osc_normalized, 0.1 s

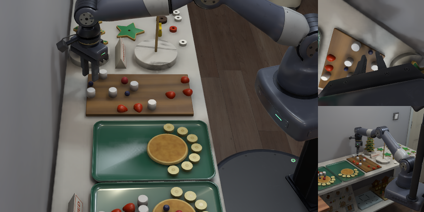R 684 -199 55, 0 0 -100, 50 -87 0, 29. Base. Camera 987 1022 1081, -30 -68 -68, -93 36 5

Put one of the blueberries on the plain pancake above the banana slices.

[0.000, 0.001, -0.018, 0.000, 0.000, 0.000, 0.48, 0.000, 0.000, 0.000]
